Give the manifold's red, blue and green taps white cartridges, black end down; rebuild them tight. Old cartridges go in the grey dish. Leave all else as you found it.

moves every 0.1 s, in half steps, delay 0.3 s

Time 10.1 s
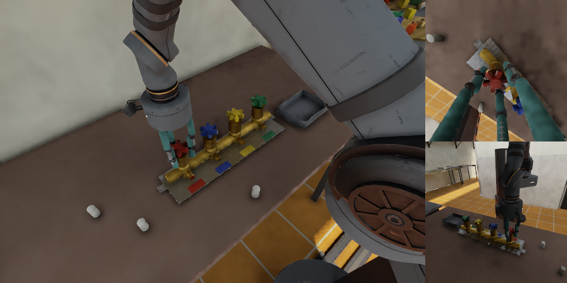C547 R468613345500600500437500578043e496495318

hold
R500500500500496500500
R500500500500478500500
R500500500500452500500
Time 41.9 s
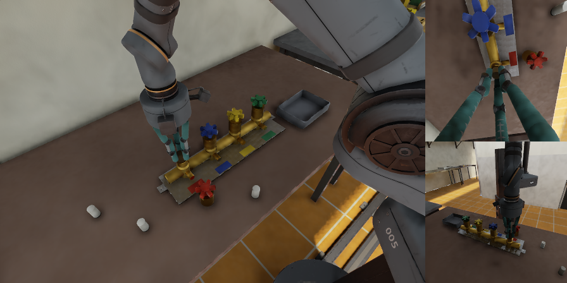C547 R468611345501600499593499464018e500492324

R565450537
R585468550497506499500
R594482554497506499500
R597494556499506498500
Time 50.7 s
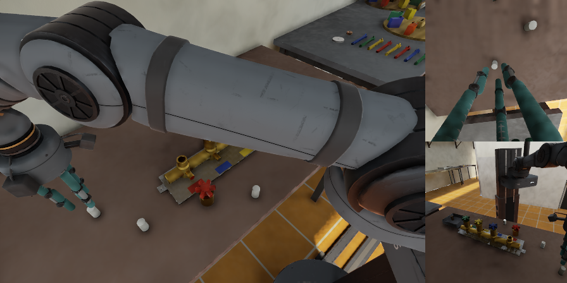C547 R412614312499600501593502464036e469523298

R500500500
hold
hold
R499512503
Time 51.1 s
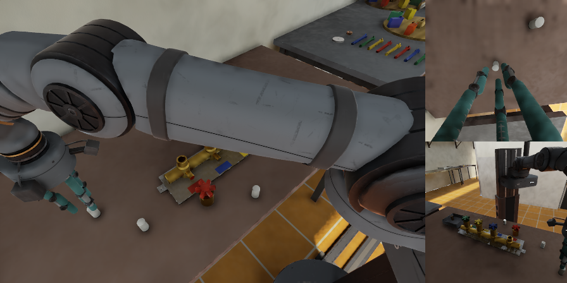C547 R412617312497600501593503464036e469527298

R499526503
R499538503
R496542502
R498536501
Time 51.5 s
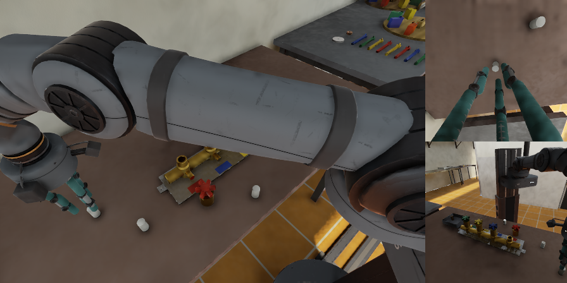C547 R412619313497600501593503464036e469527298

R500522500
R500510500
hold
hold
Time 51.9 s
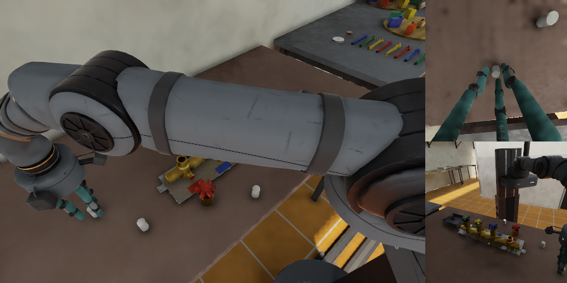C547 R412627313497600501593503464036e468534299

R500500500500500500464
hold
hold
hold
hold
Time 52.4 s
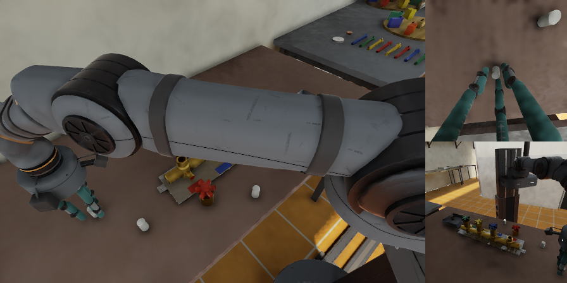C547 R412627313497600501593503464034e468535299

hold
hold
hold
R500496500
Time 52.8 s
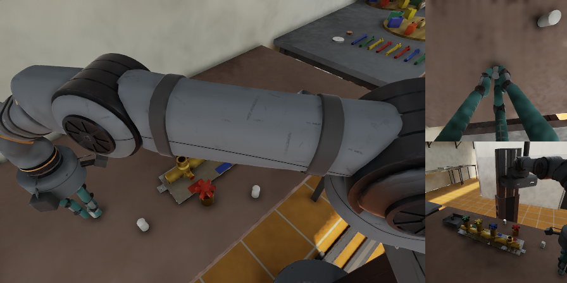C547 R412627313497600501593503464018e468535299

R501478502
R510460507
R535450520
R562448532
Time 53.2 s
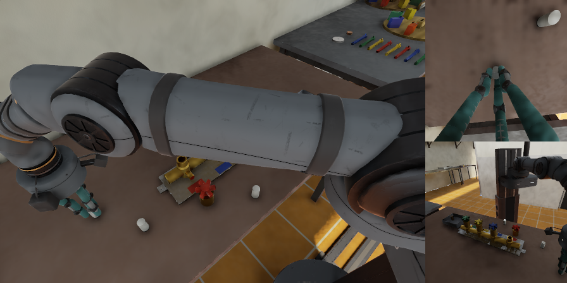C547 R412627313497600501593503464018e468535299

R580454541
R587464544498500496500
R588472546
R588474546498500495500
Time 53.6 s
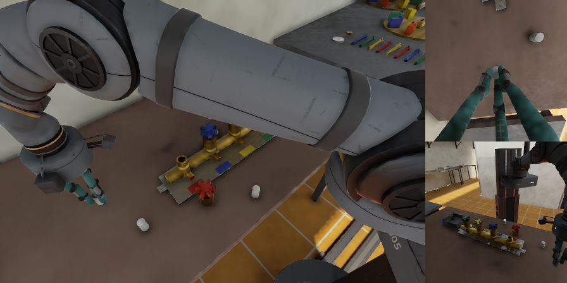C547 R420616318496600501593504464018e472518302

R590474545
R589474548
R589476548
R589480548500500496500
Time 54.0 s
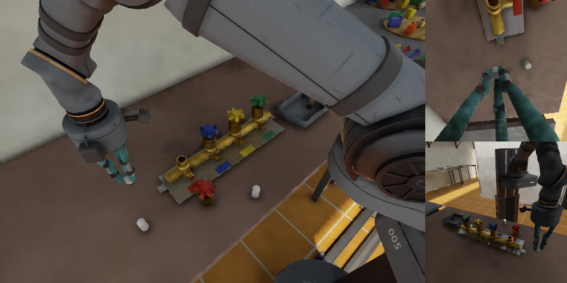C547 R439609328497600501593503464018e483501310

R586488545
R578498542498500496500
R555512530
R530522517
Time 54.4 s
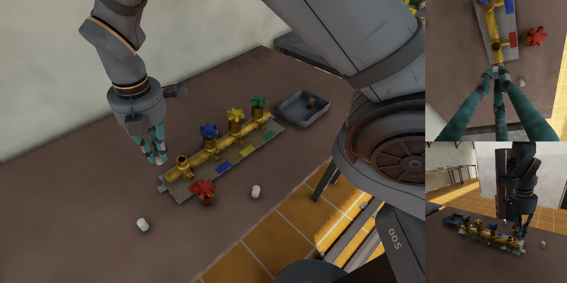C547 R458604339498600501593502464018e495491317

R509516505
R502506499
hold
hold
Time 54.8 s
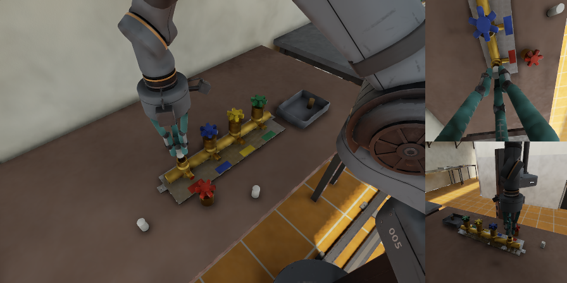C547 R468607345500600500593500464018e502489323

hold
R498504501
R500510500
R500512500
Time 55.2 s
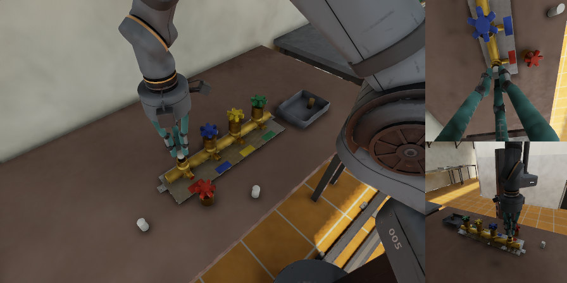C547 R468607345500600500593500464018e501489323

R500512500
R500512500
R500512500
R500514500
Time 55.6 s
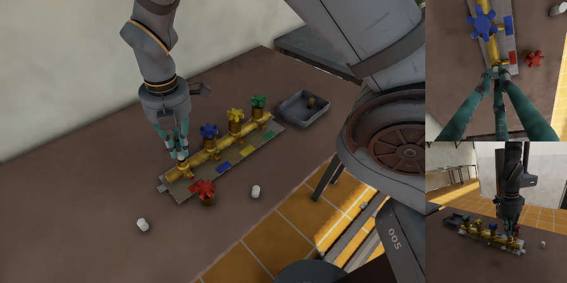C547 R468609345500600500593500464018e501490324

R500516500
R500518500
R500520500
R500520500
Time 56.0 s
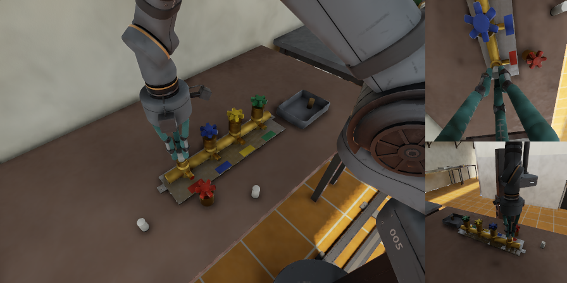C547 R468611345499600500593501464018e500491324

R500518500
R500518500
R500518500
R500518500
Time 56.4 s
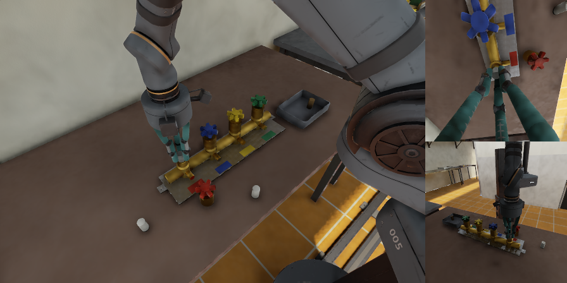C547 R468613345499600500593501464018e499493325

R500524500
R496502502
R498502501
hold
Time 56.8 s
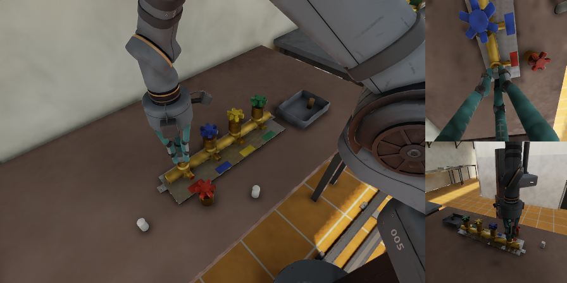C547 R468614345499600500593501464018e498494325

hold
hold
hold
hold
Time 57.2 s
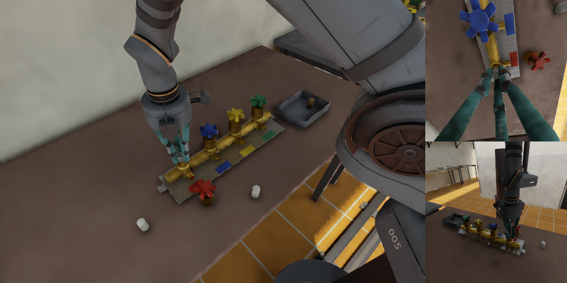C547 R468614345500600500593500464018e498494325

hold
hold
hold
R498500501500500500540
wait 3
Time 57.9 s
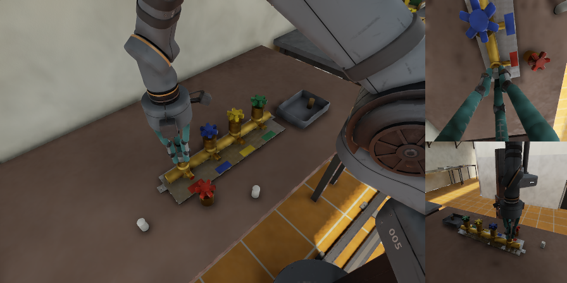C547 R468614345500600500593500464018e498494325

hold
hold
hold
hold
